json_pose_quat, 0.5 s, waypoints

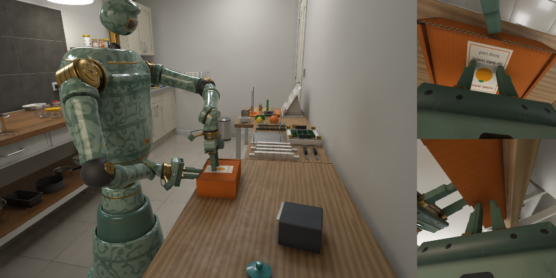R 375 -7 48, 87 43 -22, -26 2 -97, 16. L 448 -2 86, 9 -1 -100, 0 100 -1, 40. Base. Camera 651 -992 500, -22 94 -28, 98 22 -3
{"right": {"position": [0.375, -0.007, 0.048], "rotation": [0.551, -0.636, 0.455, -0.293], "gripper": 0.016}, "left": {"position": [0.448, -0.002, 0.086], "rotation": [0.043, 0.000, 0.999, -0.004], "gripper": 0.040}, "base": [0.000, 0.000, 0.000]}

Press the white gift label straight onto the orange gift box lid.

{"right": {"position": [0.376, -0.007, 0.048], "rotation": [0.551, -0.636, 0.455, -0.292]}, "left": {"position": [0.416, -0.002, 0.085], "rotation": [0.042, -0.001, 0.999, -0.006]}}
